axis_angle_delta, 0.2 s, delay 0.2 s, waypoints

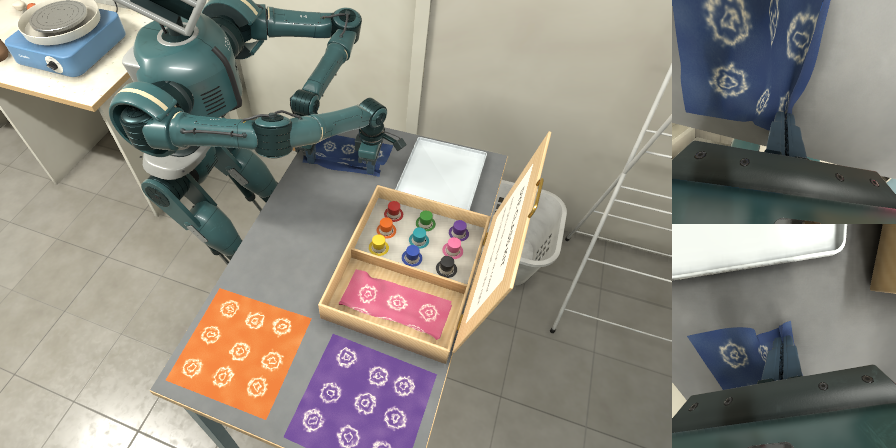R 505 76 13, -1 0 -100, 8 -100 0, 2. L 324 59 13, -1 1 -100, 8 -100 -1, 2. Base. Camera 830 -899 1091, -26 55 -79, 93 36 -5

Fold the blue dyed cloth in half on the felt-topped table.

right position: 0.0 0.0 0.0; rotation: -0.11 0.13 -0.99 0.8; gripper: 0.5
left position: 0.1 0.1 0.2; rotation: -0.83 0.41 -0.38 0.5; gripper: 0.2
base: 0.0 0.0 0.0
